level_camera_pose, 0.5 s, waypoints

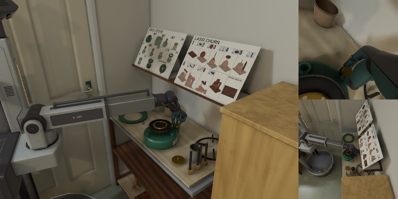R 152 753 1195, -12 99 -11, 72 17 67, 23, tips 15 26 122, 24 62 123, 6 65 123, -8 28 65, -17 31 56. Base. Camera 845, -1 43 90, 100 3 0
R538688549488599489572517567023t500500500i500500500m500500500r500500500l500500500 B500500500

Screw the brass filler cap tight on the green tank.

R538688548484599495594517528008t502515495i499492498m500489496r500501498
